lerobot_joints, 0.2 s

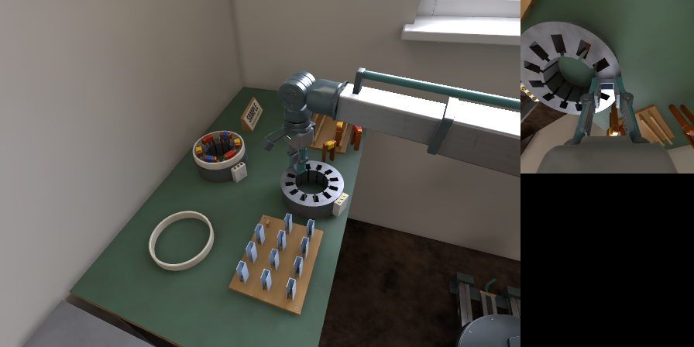R joints 9 92 167 167 1 -93 -64, 830 -120 71, -1 1 -100, 82 -57 -2, 20. Torso joints 581. Base. Camera 664 434 620, 33 -63 -70, -92 -38 -9
{"j1.pos": 8.9, "j2.pos": 92.0, "j3.pos": 166.8, "j4.pos": 166.8, "j5.pos": 0.7, "j6.pos": -92.9, "j7.pos": -64.3, "grip.pos": 21, "t1.pos": 580.8, "forward.pos": 0.0, "left.pos": 0.0, "turn_left.pos": 0.0}

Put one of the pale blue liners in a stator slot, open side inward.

{"j1.pos": 8.9, "j2.pos": 91.9, "j3.pos": 166.8, "j4.pos": 166.8, "j5.pos": 0.7, "j6.pos": -92.8, "j7.pos": -64.3, "grip.pos": 33, "t1.pos": 580.7, "forward.pos": 0.0, "left.pos": 0.1, "turn_left.pos": 0.0}
